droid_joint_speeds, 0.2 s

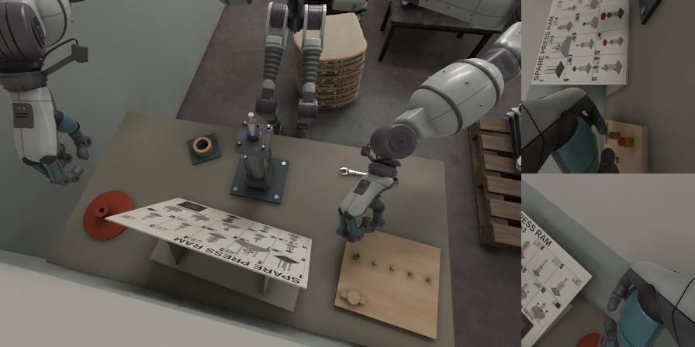R joints 147 55 -92 87 84 -73 29, 870 -353 304, 0 0 -100, 100 8 0, 4, tips 24 41 134, 27 76 136, 9 55 92. L joints 139 59 -116 110 30 -37 23, 867 286 56, 60 37 -70, -61 78 -11, 14, tips 24 -34 133, 26 -83 135, 9 -54 93. Torso joints 284. Base. Camera 1070 88 789, -42 -13 -90, -16 98 -6

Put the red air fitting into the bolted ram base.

[0.00, 0.01, 0.00, 0.01, 0.00, 0.00, 0.00, 0.96, 0.000, 0.000, 0.000, 0.000, 0.000, 0.000, 0.000, 0.000, 0.000, -0.16, 0.00, 0.05, -0.02, -0.18, 0.01, 0.10, 0.89, 0.000, 0.000, 0.000, 0.000, 0.000, 0.000, 0.000, 0.000, 0.000, 0.000, 0.000, 0.000, 0.00]
